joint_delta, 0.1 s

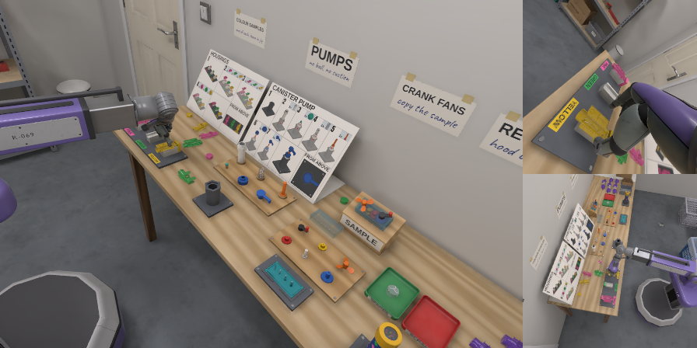R joints 25 88 100 38 -83 -104, 637 -154 74, 21 -7 -98, 32 95 0, 36, tips 15 10 122, 15 85 123, 6 36 86, -8 31 78, -18 32 71. Torso joints 589. Base. Camera -54 -938 745, 69 35 -63, 52 -85 10

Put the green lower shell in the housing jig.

R489515517504552510501t500500500i500501500m500500500r500500499l501500500 B500500500
